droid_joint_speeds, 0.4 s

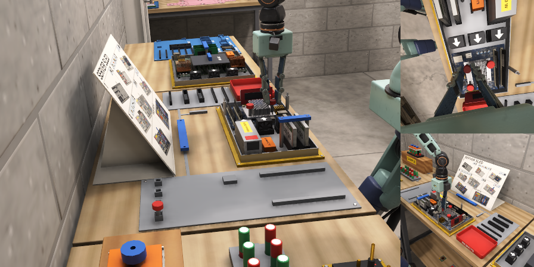R joints 36 16 2 127 -1 38 -129, 335 -211 80, 0 0 -100, 100 9 0, 20. Torso joints 370. Base. Camera 637 1000 511, -7 -92 -40, -99 10 -6

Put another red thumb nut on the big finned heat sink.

[0.00, -0.07, 0.00, -0.02, 0.00, 0.08, 0.00, 0.91, 0.000, 0.000, 0.000, 0.000]
